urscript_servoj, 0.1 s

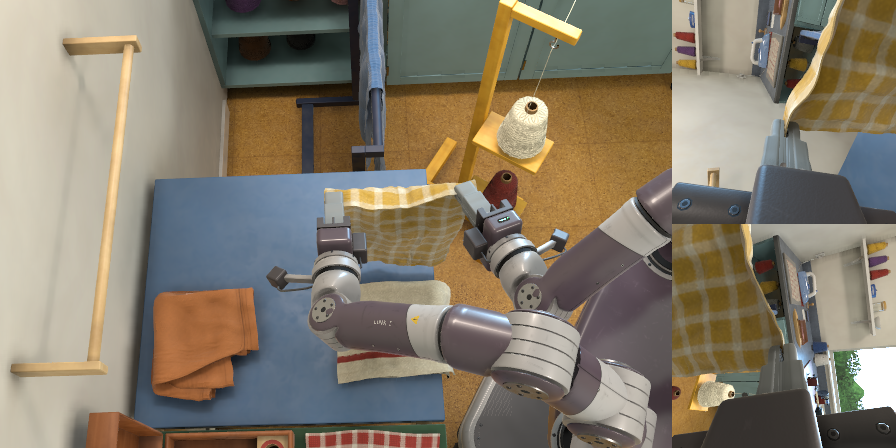R joints -60 8 14 109 107 -84 -133, 405 -22 1205, 77 -58 -28, 17 -24 95, 2. L joints 11 19 13 92 -94 -63 -30, 576 89 1206, 50 -81 -31, -16 26 -95, 2. Torso joints 710. Base. Camera 286 494 2246, 24 -33 -91, -87 -49 -5
servoj([-1.0407, 0.1450, 0.2527, 1.9011, 1.8625, -1.4642, -2.3212]) # right
rq_move(250) # right
servoj([0.1947, 0.3327, 0.2348, 1.5973, -1.6449, -1.1021, -0.5207]) # left
rq_move(250) # left
set_torso([0.710])
set_base([0.000, 0.000, 0.0000])

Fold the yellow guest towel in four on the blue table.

servoj([-1.0413, 0.1440, 0.2527, 1.9017, 1.8630, -1.4644, -2.3207]) # right
rq_move(247) # right
servoj([0.1945, 0.3311, 0.2348, 1.5987, -1.6454, -1.1013, -0.5208]) # left
rq_move(247) # left
